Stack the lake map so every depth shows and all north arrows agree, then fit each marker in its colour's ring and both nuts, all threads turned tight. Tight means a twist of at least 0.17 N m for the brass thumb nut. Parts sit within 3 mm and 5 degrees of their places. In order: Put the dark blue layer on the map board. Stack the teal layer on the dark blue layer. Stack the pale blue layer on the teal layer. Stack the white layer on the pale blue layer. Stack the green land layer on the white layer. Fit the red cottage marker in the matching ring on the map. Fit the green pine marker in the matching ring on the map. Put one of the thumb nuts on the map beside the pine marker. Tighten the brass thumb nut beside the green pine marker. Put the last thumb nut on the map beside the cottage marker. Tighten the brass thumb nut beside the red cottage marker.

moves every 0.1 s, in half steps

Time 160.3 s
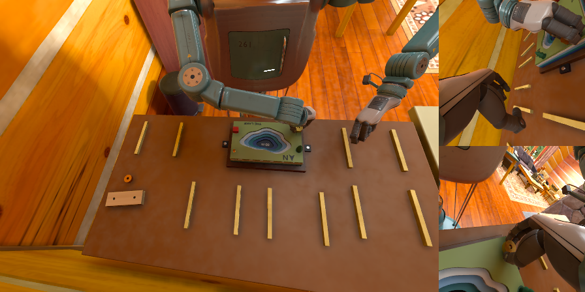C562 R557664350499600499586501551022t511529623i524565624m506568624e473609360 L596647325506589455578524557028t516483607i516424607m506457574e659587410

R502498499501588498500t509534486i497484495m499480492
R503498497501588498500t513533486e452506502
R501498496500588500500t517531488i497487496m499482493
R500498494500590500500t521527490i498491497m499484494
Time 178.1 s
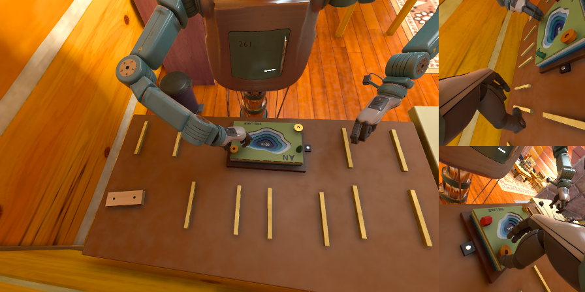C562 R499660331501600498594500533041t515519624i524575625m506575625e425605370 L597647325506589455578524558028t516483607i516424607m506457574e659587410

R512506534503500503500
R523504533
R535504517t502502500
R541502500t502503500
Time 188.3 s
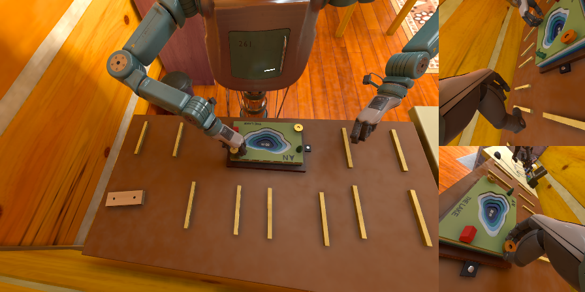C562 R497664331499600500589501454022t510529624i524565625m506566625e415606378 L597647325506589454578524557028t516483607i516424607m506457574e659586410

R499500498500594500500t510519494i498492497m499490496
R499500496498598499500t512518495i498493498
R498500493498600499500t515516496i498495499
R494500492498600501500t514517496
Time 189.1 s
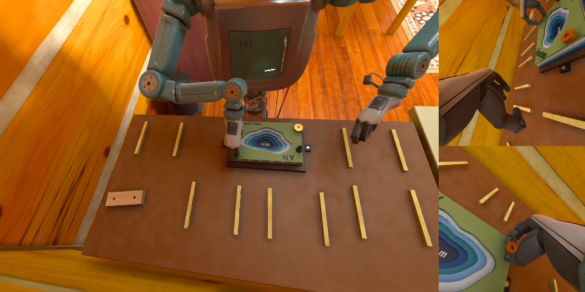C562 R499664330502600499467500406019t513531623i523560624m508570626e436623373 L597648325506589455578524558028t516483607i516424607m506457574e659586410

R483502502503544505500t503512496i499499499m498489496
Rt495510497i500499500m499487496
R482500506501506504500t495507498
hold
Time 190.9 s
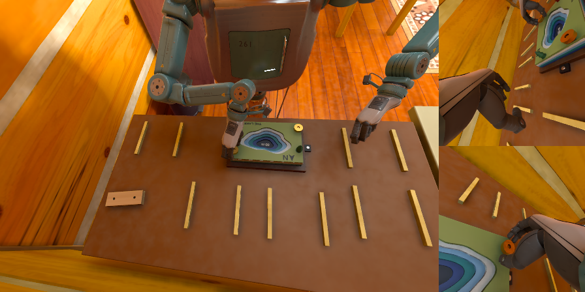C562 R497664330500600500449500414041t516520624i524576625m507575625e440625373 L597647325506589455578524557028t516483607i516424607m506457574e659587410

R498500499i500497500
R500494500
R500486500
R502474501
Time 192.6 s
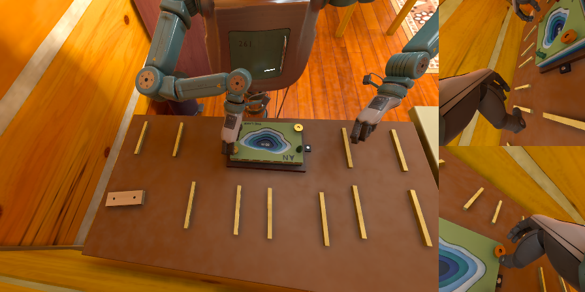C562 R497655330499600500462499408041t515519625i524574625m506575625e435614368 L597647325506589455578524558028t516483607i516424607m506457574e659586410

R500508500502448499500
R500510500502436499500
R500510500501428498500
R500510500498428499500
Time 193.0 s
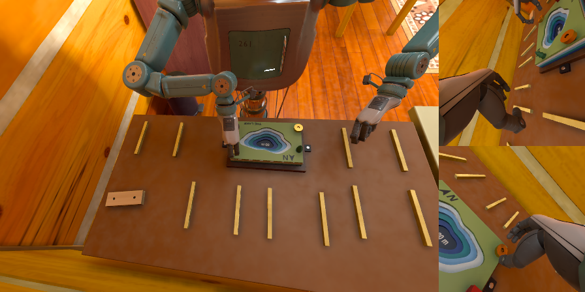C562 R497656330499600501499501400041t515519625i524574625m506575625e424611373 L597647325506589455578524557028t516483607i516424607m506457574e659586410

R500510500500432500500
R501508498501442498500
R501508498501452498500
R500514500501464498500
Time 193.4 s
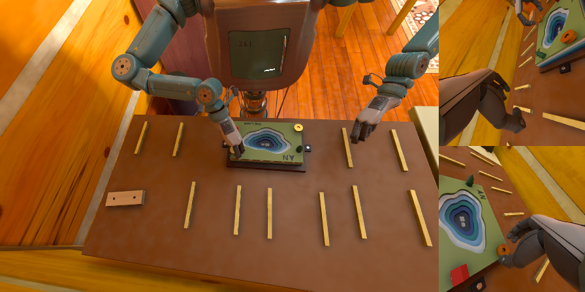C562 R497659330500600500548500412041t515519625i524574625m506575625e417608378 L597647325506589455578524557028t516483607i516424607m506457574e659586410

R500520500500476500500
R500524500500488500500
R500524500
R499516502
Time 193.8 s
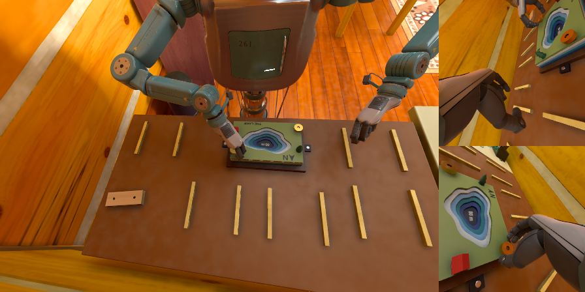C562 R497663330500600500557500418041t515519625i524574625m506575625e416609379 L597647325506589455578524558028t516483607i516424607m506457574e659586410

R500506500500500500500
R500502500
hold
Rt500504500i500497500m500497500
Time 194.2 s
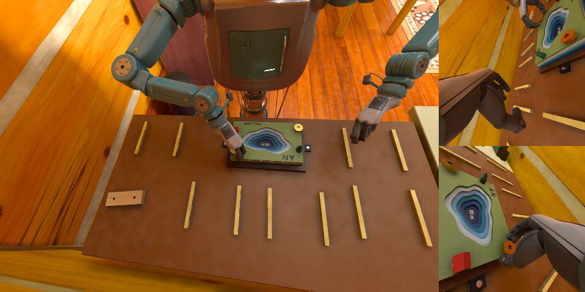C562 R497664330500600500557500418041t515519625i524574625m506575625e416610379 L597647325506589455578524557028t516483607i516424607m506457574e659586410

Rt500509500i500491500m500491500
Rt500504499i500498499m500498499
Rt501517496i499492498m500492497
Rt500501500i500496500m500496500
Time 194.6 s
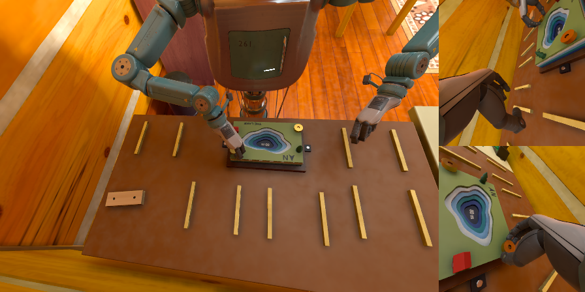C562 R497664330500600500557500418026t515527624i523567624m506567624e416610379 L596647325506589454578524557028t516483607i516424607m506457574e659586410

R500498500t500498500i500498501m500497501
R500498500500506500500t501509498i500499500m500498500
R500500500500534500500t502525492i499492497m499492496
R500500500500566500500t504537485i498485495m499486493
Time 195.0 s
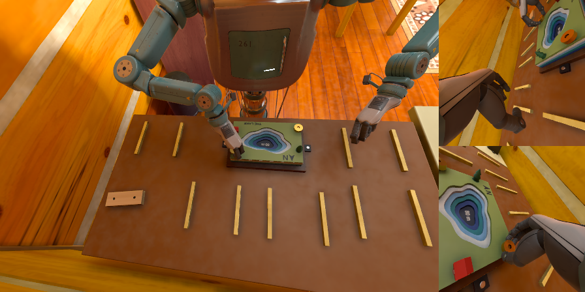C562 R497664330500600500549500413024t514527624i524566625m506567625e417611379 L597647325506589455578524557028t516483607i516424607m506457574e659586410

R501500498500582500500t505536485i498485495m499485493e544536480
R499498496498588499500t507536484i497483494m499481492
R497498497498588501500t511535485i497485495
R493498496499588502500t515532487i498489496m499481492e574532476
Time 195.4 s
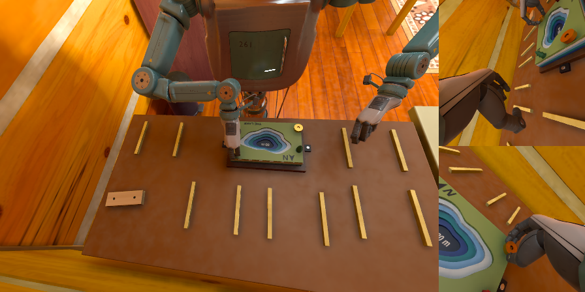C562 R499664330501600500484500401019t502531622i523560624m507569625e428619375 L597647325506589455578524558028t516483607i516424607m506457574e659587410

R490498497501590502500t519528490i498493498m499484494e578526477
R489498501501592502500t523523493i499497499m498486495e576516476
R491500504501590502500t525518495i498500500m498488496e567456449
R487500503501586502500t523512498i498502500m497488496e554410435
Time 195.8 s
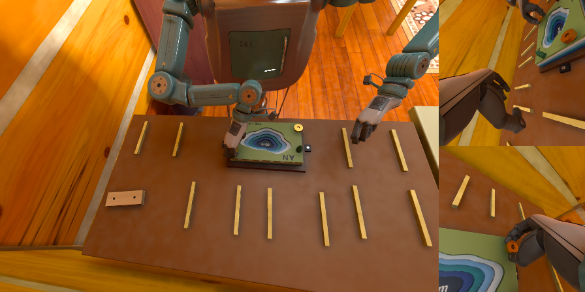C562 R500664330502600499431501428017t508533622i524558623m508572626e444619368 L597648325506589455578524558028t516483607i516424607m506457574e659586410

R483498502501558504500t521508499i498503500m497487496e534428457
R480498507503528505500t504507498m498489497e510472486
Rt497506498i500503501m499489497
Rt497513495i499497499m499488496
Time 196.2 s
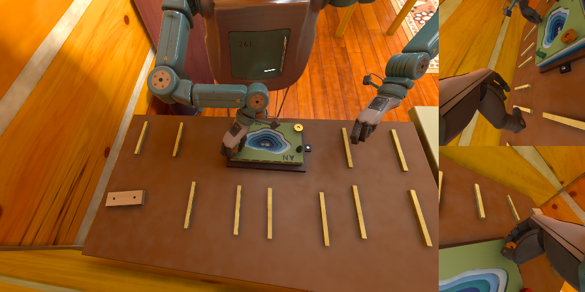C562 R499664329501600498419500442016t521534623i523561624m507569626e448610362 L597648325506589455578524558028t516483607i516424607m506457574e659586410

Rt498511496i499497499m499491497
Rt499504499i499500500m499497499
Rt500499500i500501500m500501500
Rt500498500i500502500m500502500
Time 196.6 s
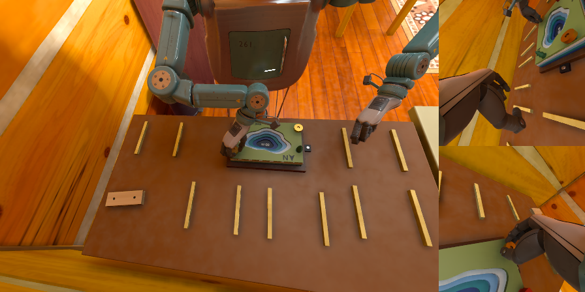C562 R498664329501600498418500442018t522533623i524561624m508571626e448610362 L597648325506589455578524558028t516483607i516424607m506457574e659586410

Rt499498500i500503500m500502500
Rt499498500i500504500m500502500
Rt498492501i500508501m499505500
Rt495487501i500512501m499506499
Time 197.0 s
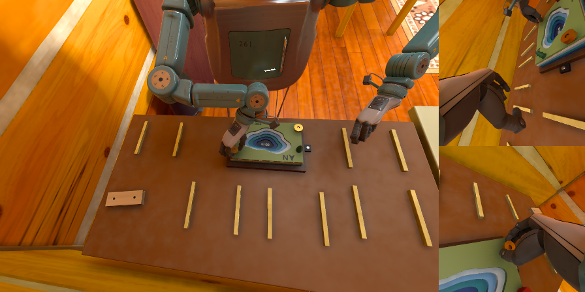C562 R498664330501600499418500443025t521530623i525565624m507574626e448610362 L597648325506589455578524557028t516483607i516424607m506457574e659586410

Rt493486501i499513501m499503499
Ri499507501m500499500
Rt498497500i500501501
Rt500501500m500498500
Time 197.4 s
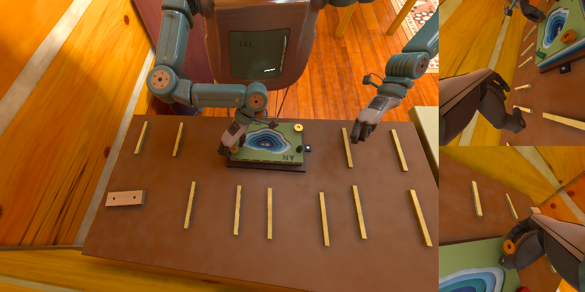C562 R497664330500600499418500443044t515517624i524576625m507575626e448610362 L597647325506589455578524557028t516483607i516424607m506457574e659586410

R500498500t500502500e499488496
R500490500e500478492
R500480500e498472491
R500466500e499464489
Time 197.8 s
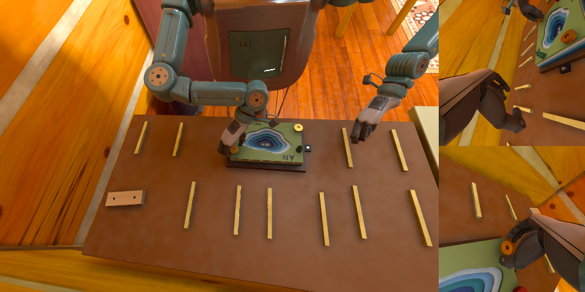C562 R497662330500600499418500443041t515519624i524575626m507575625e448607361 L597647325506589455578524558028t516483607i516424607m506457574e659586410

R500456500e497454487
R500462500e499458489
R500474500e500470494
R500486500e501484496
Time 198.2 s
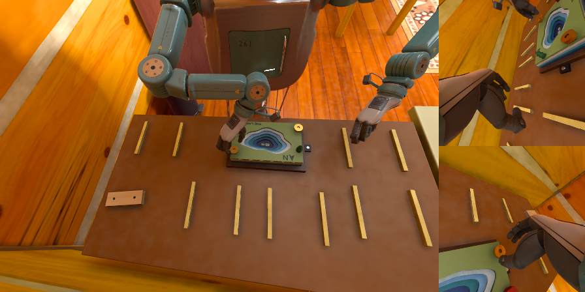C562 R497654330500600499418500443041t515519624i524575626m507575625e447598359 L597647325506589454578524558028t516483607i516424607m506457574e659586410

hold
hold
hold
R496498501500494500500t500497500i500503500m500503500 Lt499503501i499497501
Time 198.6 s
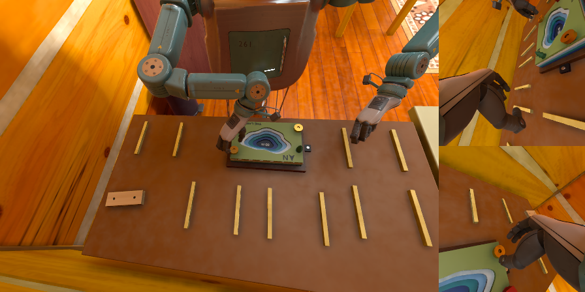C562 R497654330500600500418500442041t515519624i524575626m507575625e447598359 L597647325506589454578524557028t516483607i516423607m506457574e659587410

R487496503498490501500t500492500i500509500m500509500e481480501 Lt499508509i499492510
R472492503493482502500t500486500i500514500m500514500e466462504 Lt499511515i499487518
R460488502491472504500t500483500i500516500m500516500e450448508 Lt500515515i500488515
R447488499486460505500t500482500i499515500m500517500e431442517 Lt501516509i501486507
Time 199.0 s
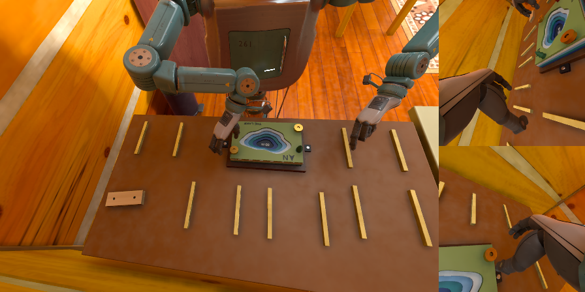C562 R491652330498600494429494430074t515503624i524591626m507591626e441591359 L597647325506589455578524557051t516498623i515407625m506457574e659586410

R436488494480452505500t500483499i500517499m500517500e415450532 Lt503517502i501489501
R426488483473446508500t500488499m500512500e398470550 Lt499511499i500490498
R422490474469442508500e387488570 Li500494498
R418494475468442512500e387492584
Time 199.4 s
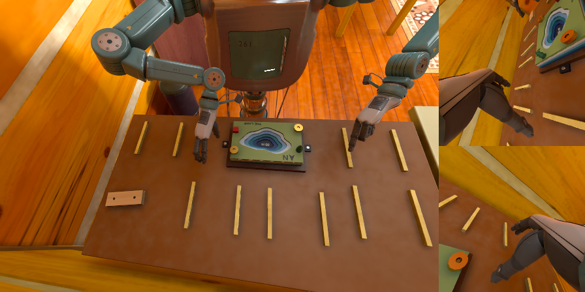C562 R475650326499596473463475410096t515489623i524605624m507606626e420584370 L597647325506589454578524557071t516512623i515395624m506457574e659586410

R417494485470442519500e392494598
R416496507479440526500e394504621
R414496529488440532500e400516648
R412498552497442536500e413516668
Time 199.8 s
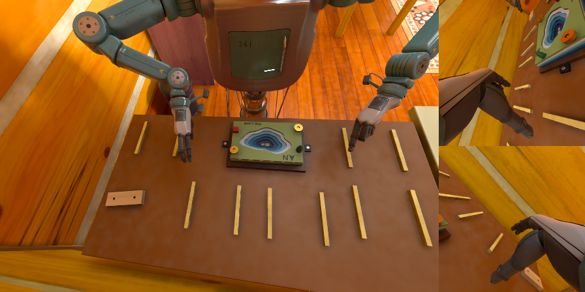C562 R457649328495592460510461409096t515488623i524605624m507606626e398584395 L596647325506589454578524557071t515512623i515396624m506457574e659587410

R414498562503444538500e436514676
R419498558505446536500e463510658
R428498547504452532500
R442498532502460525500
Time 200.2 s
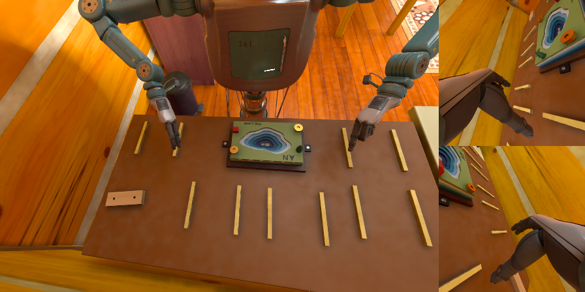C562 R440648340487590459551471419096t515488623i524605624m507606626e389586428 L597647325506589454578524557071t515512623i515396624m506457574e659587410

R454498519499468520500
R469498508498478514500
R480498505498488508500
R491500502499494504500
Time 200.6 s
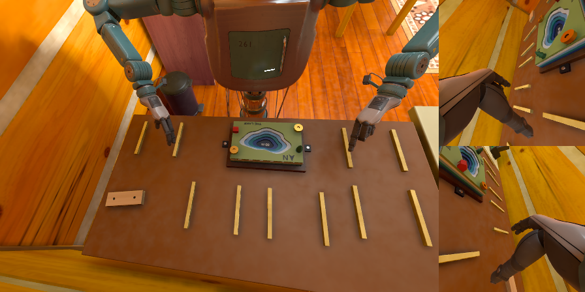C562 R434648342485589456564475428096t515488623i524605624m507606626e389587438 L597647325506589455578524557071t515512623i515396624m506457574e659587410

hold
hold
R500500500
hold
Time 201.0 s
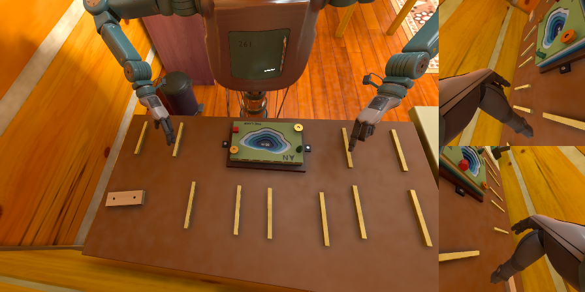C562 R434648342485588456565475428096t515488623i524605624m507606626e389587438 L597647325506589455578524557071t515512623i515396624m506457574e659587410

hold
hold
hold
hold
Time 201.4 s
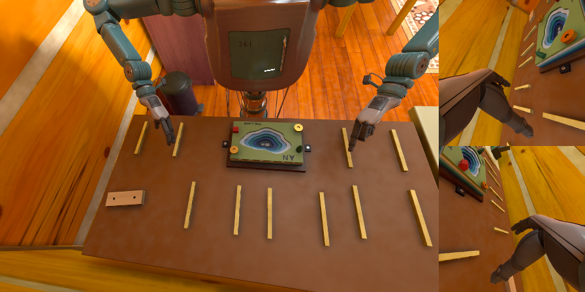C562 R434648342485589456565475428096t515488623i524605624m507606626e389587438 L597647325506589455578524557071t515512623i515396624m506457574e659587410

done
